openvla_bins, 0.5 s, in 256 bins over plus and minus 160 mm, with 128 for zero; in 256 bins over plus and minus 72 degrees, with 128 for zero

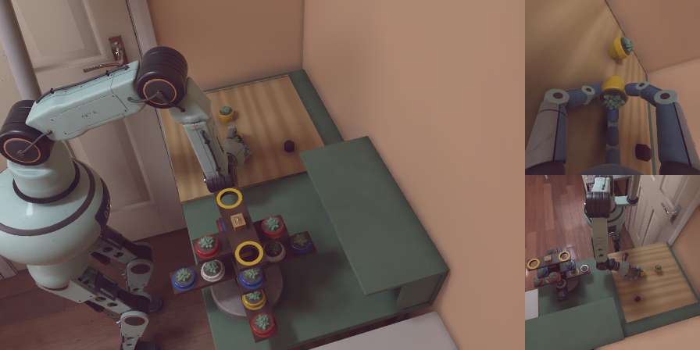R -88 -107 1535, 8 -46 89, 86 -42 -29, 37, tips 0 -26 145, 24 15 145, -22 14 144. Base. Camera 1130, -4 -65 -76

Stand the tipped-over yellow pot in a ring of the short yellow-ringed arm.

130 110 92 125 128 128 38 128 127 129 129 128 130 128 129 128 128 128 128
